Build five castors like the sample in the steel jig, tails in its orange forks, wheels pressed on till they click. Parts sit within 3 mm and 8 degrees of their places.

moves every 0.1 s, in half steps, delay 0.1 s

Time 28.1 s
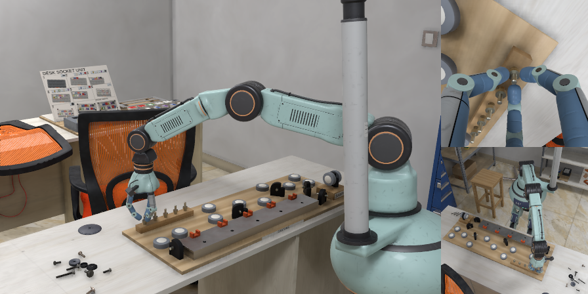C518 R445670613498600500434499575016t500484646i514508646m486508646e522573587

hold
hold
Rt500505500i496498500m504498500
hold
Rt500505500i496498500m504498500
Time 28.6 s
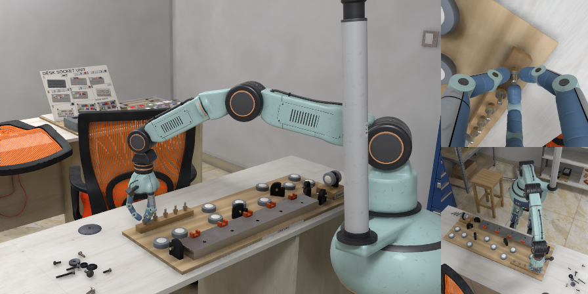C518 R445670613498600500434499575012t500486647i513507647m488507647e522573587

Rt500505500i496497500m504498500
Rt500505500i496497500m504498500
Rt500503500i496497500m504497500
Rt500502498i497498498m503498498
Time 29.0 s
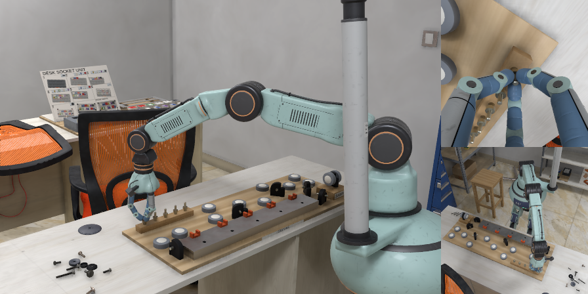C518 R445670613498600500434499575004t500491647i509505647m491505647e522573587

Rt500505496i493496495m507496495
Rt500506496
hold
Rt500505498
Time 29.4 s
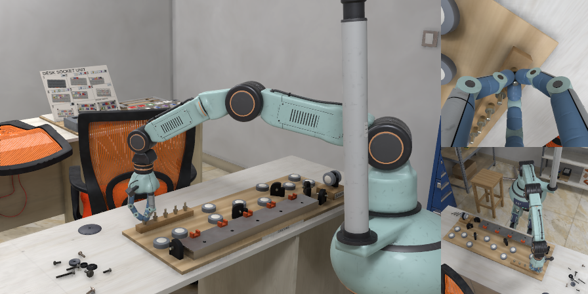C518 R445670613498600500434499575003t500491646i509505646m492505646e522573587

hold
hold
R500494500
R500486500
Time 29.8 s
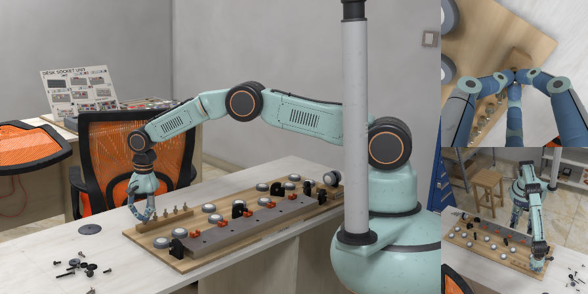C518 R445670613498600500434499575003t500491646i509505646m492505646e522573587

R500474500
R502464499
R507456495
R517456488
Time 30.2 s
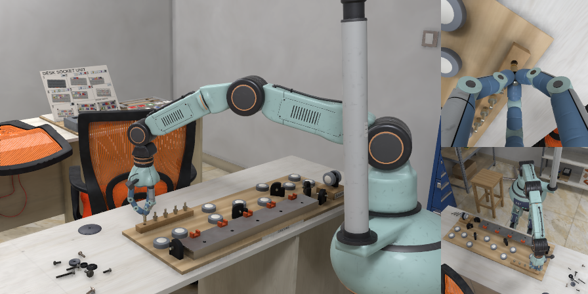C518 R446663613498600500434498575003t500491646i509505646m492505646e523569587

R533462477
R552472464
R571484452
R581492445
